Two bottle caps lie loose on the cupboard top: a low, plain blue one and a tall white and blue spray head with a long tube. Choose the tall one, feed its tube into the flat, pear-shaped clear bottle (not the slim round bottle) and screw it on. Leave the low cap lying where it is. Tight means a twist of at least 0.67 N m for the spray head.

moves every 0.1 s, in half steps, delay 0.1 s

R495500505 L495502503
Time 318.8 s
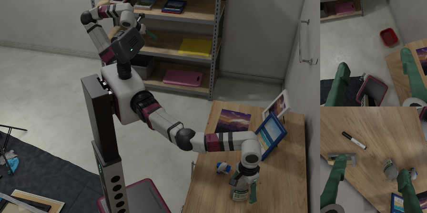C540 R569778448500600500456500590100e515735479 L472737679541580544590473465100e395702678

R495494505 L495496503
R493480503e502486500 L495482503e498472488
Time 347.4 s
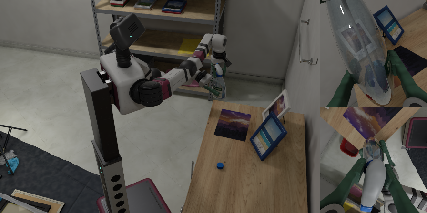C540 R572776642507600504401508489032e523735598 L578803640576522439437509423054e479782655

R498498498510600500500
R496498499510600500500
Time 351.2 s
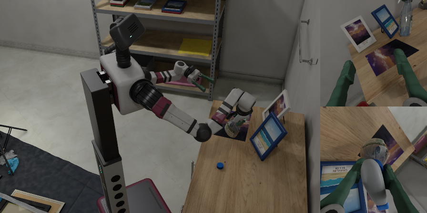C540 R587797566497591541487459590032e536773525 L561804653576522439437509423078e464790662

R487494394489506504500
R489494395487508504500
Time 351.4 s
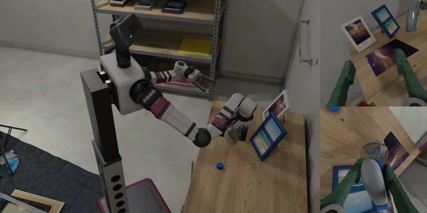C540 R585796554496593538490462592032e534770514 L561804653576522439437509423078e464790662

R490492393487510504500
R490492393488510502500
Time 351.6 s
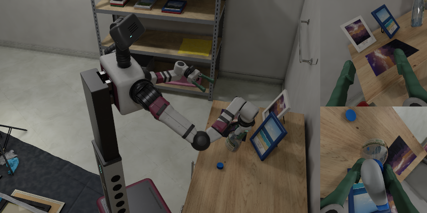C540 R584796543495594533494467594032e531766505 L561804653576522439437509423078e464790662

R492494393486512502500
R490494393483514503500
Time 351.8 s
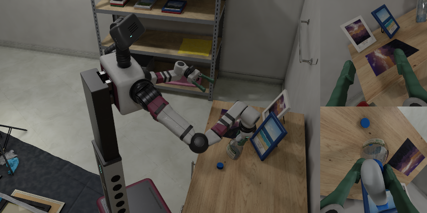C540 R583795531496596529498471596032e529761497 L561804653576522439437509423078e464790662

R490496393484514501500
R490502393484516501500
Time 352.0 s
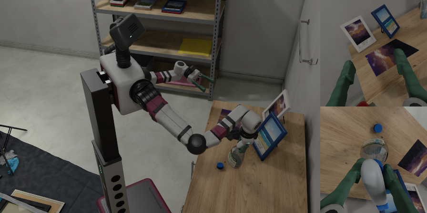C540 R583795519496597523503477597032e526756491 L561804653576522439437509423078e464790662

R487510394482518501500
R487516398482518499500
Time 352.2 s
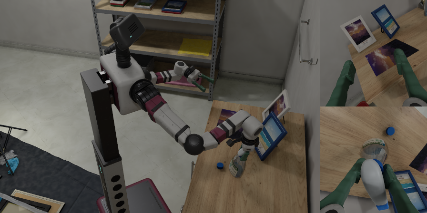C540 R582796506497598517510483598032e523751486 L561804653576522439437509423078e464790662

R487522407480518497500
R489528423480516497500
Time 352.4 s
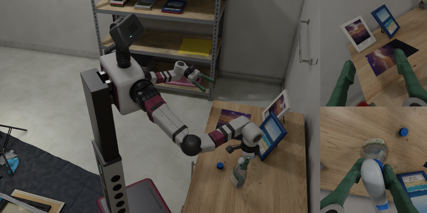C540 R581798495499599510517490598032e520749483 L561804653576522439437509423078e464790662

R491528460484510497500
R494526489489504496500
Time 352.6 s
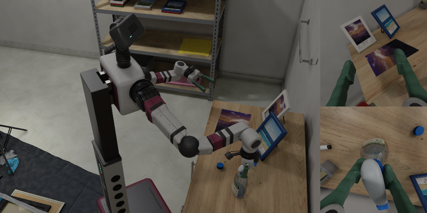C540 R580801487500600503522497597032e517749481 L561804653576522440437509423078e464790662

R497522504494502497500
R497518508
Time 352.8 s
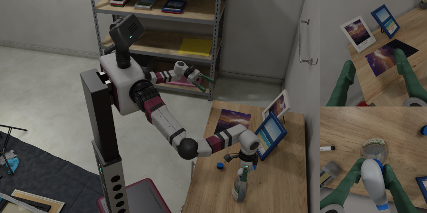C540 R580805487501600500523500597032e516751481 L561804653577522440437509423078e464790662

hold
R497504506
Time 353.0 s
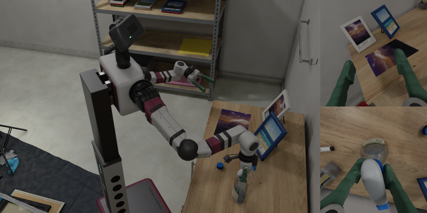C540 R580806487502600499524500597032e516753482 L561803653577522440437509423078e464790662

hold
hold
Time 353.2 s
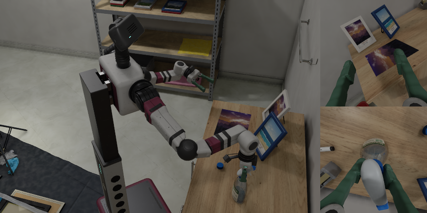C540 R580806487502600499524501597032e516753482 L561804653577522440437509423078e465789662

hold
R498504502504500501532
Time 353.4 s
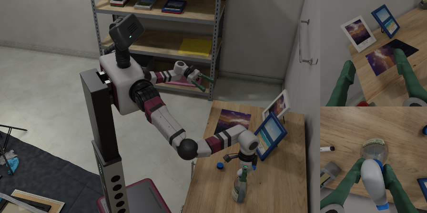C540 R580806487502600498524501597032e516753482 L561804654577522440437508423078e465790662

hold
hold
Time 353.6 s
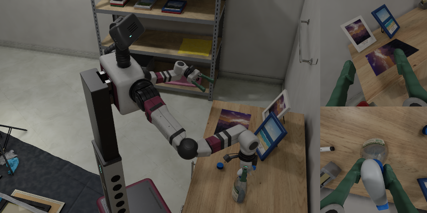C540 R580806487501600498524501597032e516753482 L561804654577522440437509423078e464790662

hold
hold
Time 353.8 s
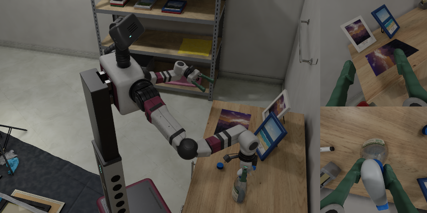C540 R580806487501600499524500597035e516753482 L561804653577522440437509423078e464790662

hold
hold
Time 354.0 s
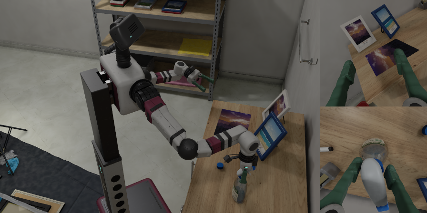C540 R580807487501600500524500597050e516754482 L561804653577522440437509423078e464790662

hold
hold
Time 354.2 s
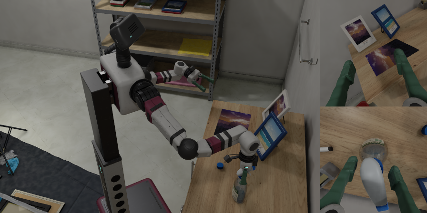C540 R580806488501600500524500597064e516753482 L561804653577522440437509423078e464790662

hold
R496496499
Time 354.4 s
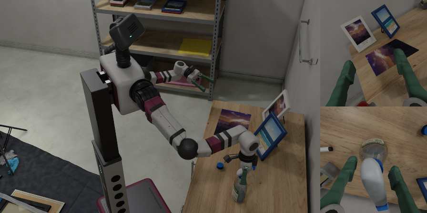C540 R580806488501600500524500597064e516753482 L561804653577522440437509423078e464790662

R496484499
R496468499
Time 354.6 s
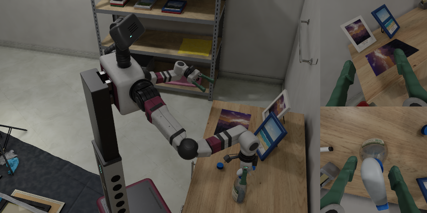C540 R580806488501600500524500597064e516753482 L561804653577522440437509423078e464790662

R496448501
R496436501498498498500
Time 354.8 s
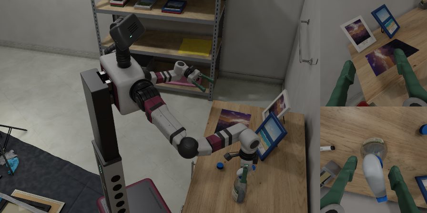C540 R580801487501600500524500597064e516750481 L561804653577522440437509423078e464790662

R494432501496500497500
R493440503496500497500
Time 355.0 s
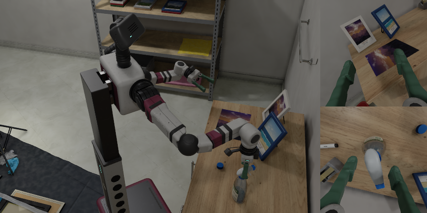C540 R580794488502600499523501597064e516744480 L561804653577522440437509423078e464790662

R493456503
R493472503
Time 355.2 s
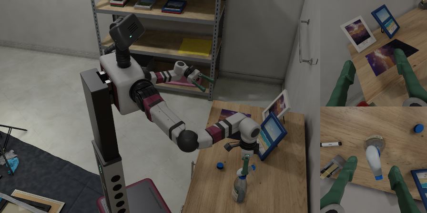C540 R580788488503600497523502597064e516738478 L561804653577522440437509423078e464790662

R496488501500500500500
hold
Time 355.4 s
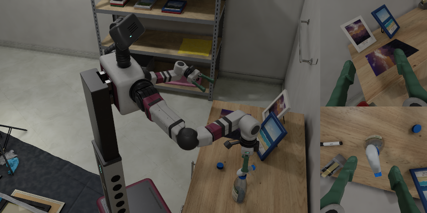C540 R579785488503600497523502597064e515735478 L561804653577522440437509423078e464790662

R496500499
hold
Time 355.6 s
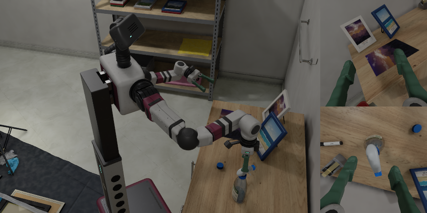C540 R580785488503600497523502597064e515735478 L561804653577522440437509423078e464790662

hold
hold
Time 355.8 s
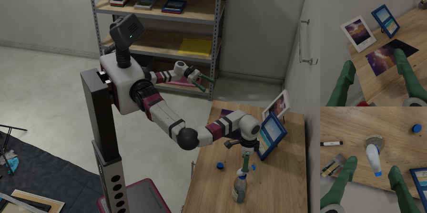C540 R580785488503600497523502597064e515735478 L561804653577522440437509423078e464790662

hold
hold
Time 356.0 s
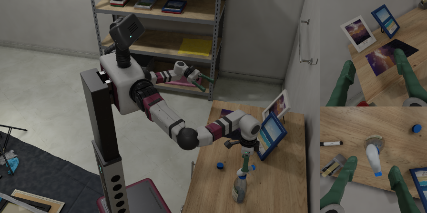C540 R579785488503600497523502597064e515735478 L561804653577522440437509423078e464790662

hold
hold
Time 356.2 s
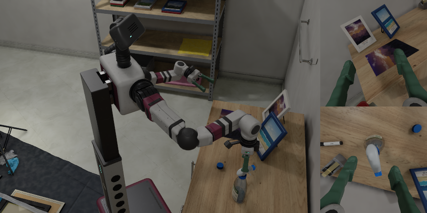C540 R580785488503600497523502597064e516735478 L561804653577522440437509423078e464790662

hold
hold
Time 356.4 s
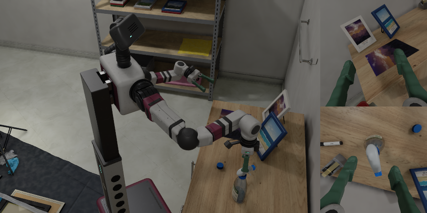C540 R580785488503600497523502597064e516735478 L561804653577522440437509423078e464790662

hold
hold
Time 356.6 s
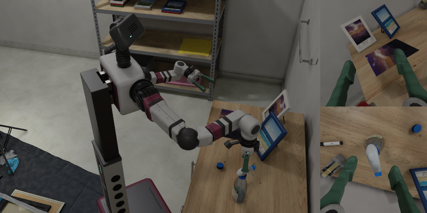C540 R580785488503600497523502597064e516735478 L561804653577522440437509423078e464790662

hold
hold
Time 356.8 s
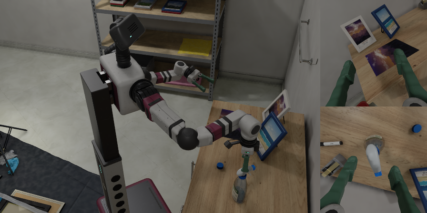C540 R580785488503600497523502597064e516735478 L561804653577522440437509423078e464790662

hold
hold
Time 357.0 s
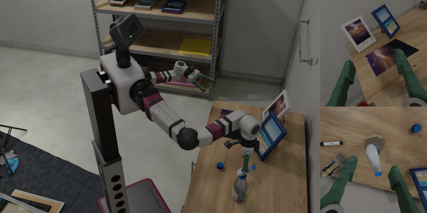C540 R580785488503600497523502597064e516735478 L561804653577522440437509423078e464790662

hold
hold
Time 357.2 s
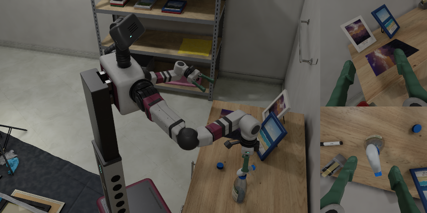C540 R580785488503600497523502597064e516735478 L561804653577522440437509423078e464790662

done
